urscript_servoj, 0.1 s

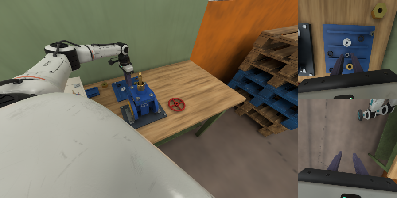R joints -8 125 1 72 125 -92 9, 382 -588 1128, 0 0 -100, 40 92 0, 45. L joints 79 64 -92 60 92 -77 -18, 489 557 832, 0 0 -100, 23 97 0, 29. Torso joints 364. Base. Head 40 49. Camera 130 50 1330, 50 43 -75, 64 -76 0
servoj([-0.1450, 2.1773, 0.0090, 1.2499, 2.1890, -1.6139, 0.1555]) # right
rq_move(164) # right
servoj([1.3732, 1.1229, -1.6083, 1.0410, 1.6045, -1.3401, -0.3157]) # left
rq_move(197) # left
set_torso([0.364])
set_base([0.000, 0.000, 0.0000])
set_head([0.7004, 0.8502])

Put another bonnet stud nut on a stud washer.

servoj([-0.1441, 2.1772, 0.0085, 1.2505, 2.1888, -1.6139, 0.1556]) # right
servoj([1.3341, 1.1020, -1.6068, 1.0135, 1.6098, -1.3046, -0.3306]) # left
set_base([0.000, 0.000, -0.0001])
